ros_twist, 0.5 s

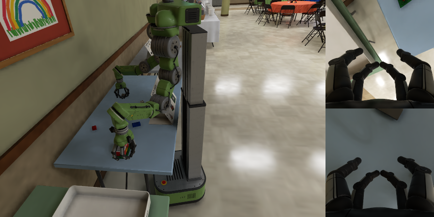R 422 -423 829, 0 1 -100, -99 -17 0, 82, tips 18 -50 146, 18 49 147, -18 8 146, -18 -8 146. L 335 462 976, 1 0 -100, -72 -69 0, 76, tips 18 46 147, 18 -46 146, -18 -8 147, -18 8 147. Base. Camera 205 1171 1680, -8 -84 -54, -99 13 -6

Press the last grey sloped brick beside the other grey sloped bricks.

right_twist: {linear: {x: 0.005, y: -0.190, z: -0.029}, angular: {x: 0.00, y: 0.00, z: -0.65}}
right_gripper: {position: 0.082}
right_thumb: {thumb_x: 0.000, thumb_y: 0.000, thumb_z: 0.000}
right_index: {index_x: 0.000, index_y: 0.000, index_z: 0.000}
right_middle: {middle_x: 0.000, middle_y: 0.000, middle_z: 0.000}
right_ring: {ring_x: 0.000, ring_y: 0.000, ring_z: 0.000}
left_twist: {linear: {x: 0.000, y: -0.001, z: 0.001}, angular: {x: 0.00, y: 0.00, z: 0.00}}
left_gripper: {position: 0.076}
left_thumb: {thumb_x: 0.000, thumb_y: 0.000, thumb_z: 0.000}
left_index: {index_x: 0.000, index_y: 0.000, index_z: 0.000}
left_middle: {middle_x: 0.000, middle_y: 0.000, middle_z: 0.000}
left_ring: {ring_x: 0.000, ring_y: 0.000, ring_z: 0.000}
cmd_vel: {linear: {x: 0.000, y: 0.000}, angular: {z: 0.000}}
